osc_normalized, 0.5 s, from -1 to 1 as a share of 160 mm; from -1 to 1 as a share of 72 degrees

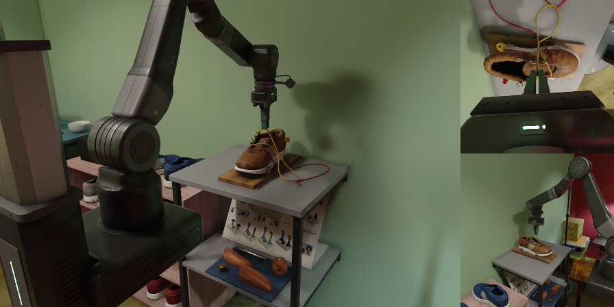R 596 -60 966, 3 1 -100, -98 -17 -3, 5. Base. Camera -422 -623 1253, 78 54 -32, 57 -82 -3

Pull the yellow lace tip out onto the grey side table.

[0.002, 0.003, 0.048, 0.000, 0.013, 0.000, 1.00, 0.000, 0.000, 0.000]
